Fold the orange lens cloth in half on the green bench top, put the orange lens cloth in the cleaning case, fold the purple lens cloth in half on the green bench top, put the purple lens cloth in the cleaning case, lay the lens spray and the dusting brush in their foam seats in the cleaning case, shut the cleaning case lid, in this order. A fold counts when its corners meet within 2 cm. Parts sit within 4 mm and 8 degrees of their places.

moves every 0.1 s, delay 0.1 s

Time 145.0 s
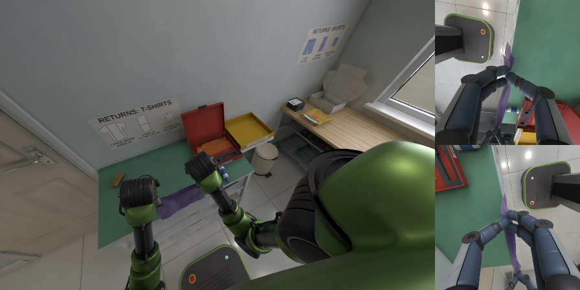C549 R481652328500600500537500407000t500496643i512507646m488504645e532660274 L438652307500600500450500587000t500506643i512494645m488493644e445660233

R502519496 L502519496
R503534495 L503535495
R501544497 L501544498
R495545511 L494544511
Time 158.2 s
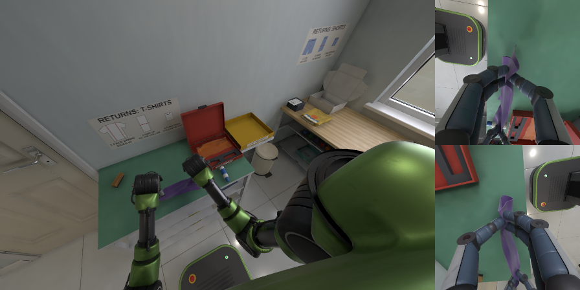C549 R473676344499600501537501407000t500487644i512501645m488501646e534660275 L431676323500600501450499587000t500508645i512494646m488495647e444660233

R528505444m500493497 L528505444
R520522461 L519522460
R511536480 L510536479
R500541502497500499500 L498541502498500499500
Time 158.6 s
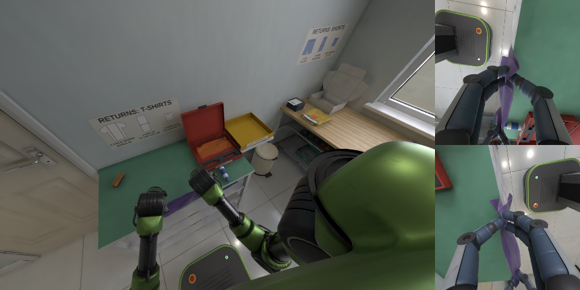C548 R481678328500600501537501407000t500487644i512501645m488501646e546661264 L439678307500600501450499587000t500508645i512494646m488495647e444661216

R490538520496500498500 L489538520496500498500
R482528536494500497500 L481528536494500497500
R477520547493500497500 L476520547493500497500
R474516553492500496500 L473515553493500496500
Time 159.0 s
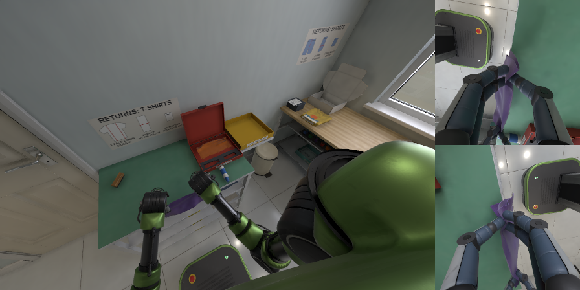C548 R478690334502600496537495407000t500487644i512500645m488501646e545661264 L435690313502600496450505586000t500508645i512494646m488495647e444661217

R472516556492500496500 L471515555492500496500
R471517556492500496500 L471517556492500496500
R471518557492500496500 L471519556492500496500
R473518555493500496500 L472519555492500496500
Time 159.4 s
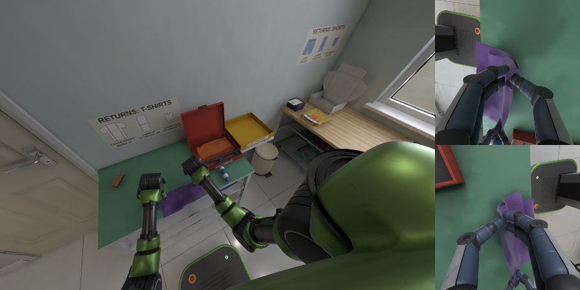C549 R469695351507599486537485408000t500487644i512501645m488501646e531659279 L427695331507599486450515586000t500508645i512494646m488495647e443659237

R474518552493500496500 L473518553493500496500
R477516548493500497500 L475515548493500496500
R478514543494500497500 L478513543494500497500
R482511537494500498500 L481510536494500497500
